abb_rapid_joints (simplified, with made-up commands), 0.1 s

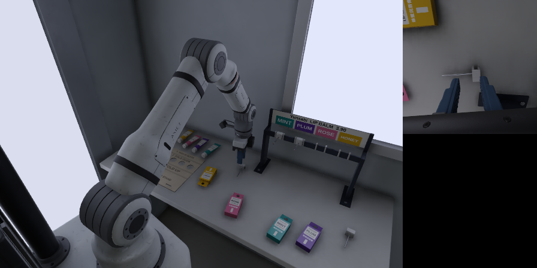R joints -9 51 91 0 38 -100, 640 93 888, -2 0 -100, 94 33 -2, 30. Torso joints 593. Base. Camera -60 -382 1594, 58 58 -57, 69 -72 -4
MoveAbsJ [-9.1,51.4,91.2,-0.1,38.4,-99.9], v10, fine, tool0;
g_MoveTo 30.2;
Set_torso [592.5];
Set_base [0.0,0.0,0.0];

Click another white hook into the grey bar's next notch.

MoveAbsJ [-9.1,54.0,88.8,0.0,38.0,-100.0], v150, fine, tool0;
Set_base [0.0,-0.1,0.0];
